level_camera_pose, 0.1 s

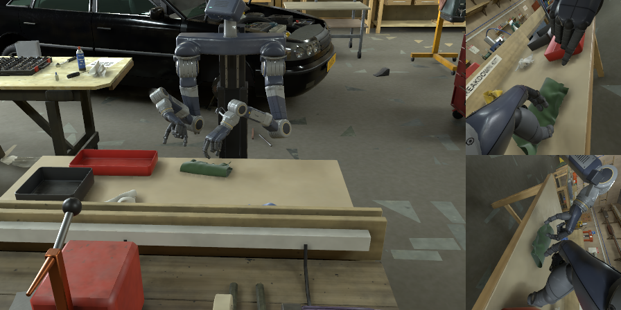R -273 837 1919, -17 82 -55, 96 0 -29, 58, tips 15 -3 124, 15 96 125, 6 43 74, -10 40 66, -22 39 60. L -100 871 1862, -8 100 -6, 77 10 63, 36, tips 15 -21 125, 24 -72 126, 7 -72 126, -10 -40 66, -21 -39 59. Base. Camera 1744, 0 43 90, 100 1 0
R432709730483582445596500471058t500500500i500500500m500500500r500500500l500500500 L475718716492600494577510563036t500500500i500500500m500500500r500500500l500500500 B500500500

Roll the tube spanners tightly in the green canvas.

R432709730483582445596500471057 L475718716492599491568511573036l500500499
